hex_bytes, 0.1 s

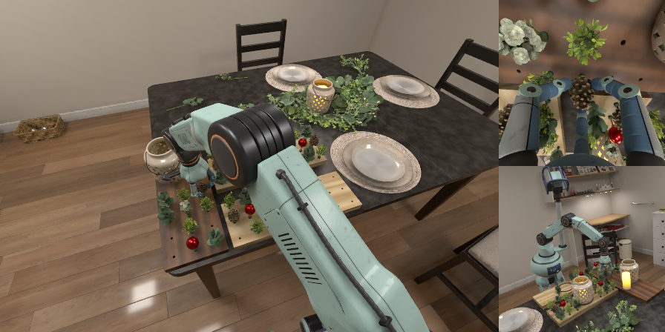R -171 658 486, 8 100 3, 11 -4 99, 34, tips 0 -26 146, 21 12 146, -21 12 146. Base. Head -18 48. Camera 736, 0 74 67, 100 0 0

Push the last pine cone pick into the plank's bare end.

7FD8037D3800800800DC6800800800800800800800800800800800800800800
